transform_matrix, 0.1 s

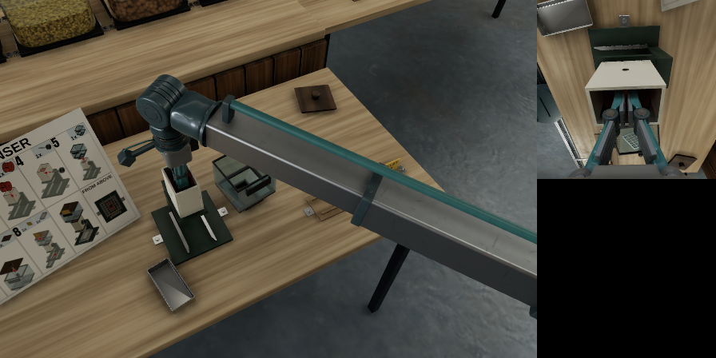R 869 557 966, 0 0 -100, 100 -2 0, 2. Base. Camera 263 692 1750, 53 -30 -79, -49 -87 1
matrix: 0.018 1.000 0.000 0.869 1.000 -0.018 0.001 0.557 0.001 0.000 -1.000 0.966; gripper: 0.002
base: 0.000 0.000 0.000

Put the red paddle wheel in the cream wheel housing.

matrix: 0.018 1.000 0.000 0.869 1.000 -0.018 0.002 0.557 0.002 0.000 -1.000 0.962; gripper: 0.000
